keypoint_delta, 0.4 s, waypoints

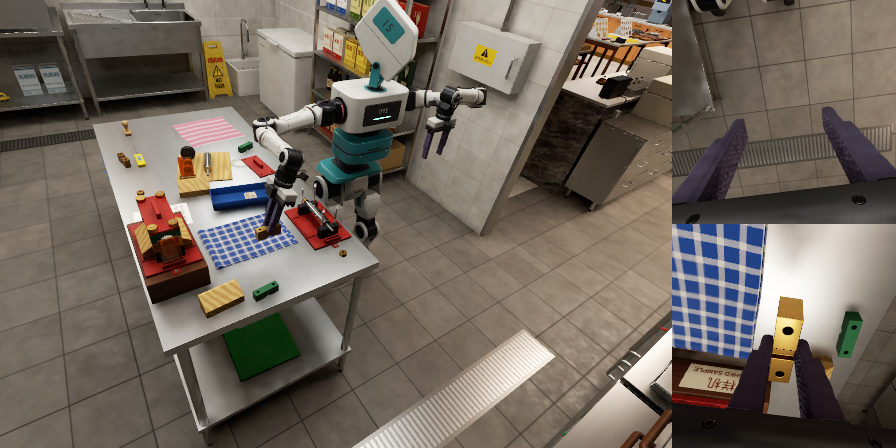R -149 831 970, -26 94 -20, 57 -1 -82, 24. L 498 739 1436, 0 100 0, 84 0 55, 80. Base. Camera 1005, 6 63 77, 99 -10 0

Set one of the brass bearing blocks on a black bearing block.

R616455578518501481490501519 L500500501501500499501500499 B500500500
